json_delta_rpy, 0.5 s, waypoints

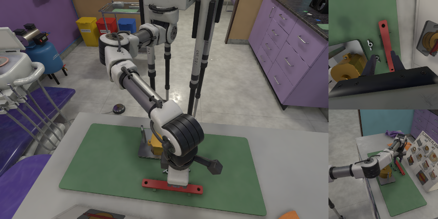R 791 292 78, -1 0 -100, 95 30 -2, 42. Base. Camera 965 336 565, -61 -29 -74, -41 91 -1

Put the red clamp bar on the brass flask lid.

{"arm": {"position": {"x": 12.3, "y": 9.2, "z": -18.0}, "rotation": {"roll": 0.2, "pitch": -0.5, "yaw": 0.0}}, "base": {"forward": 0.0, "left": -0.1, "turn_left": 0.0}}
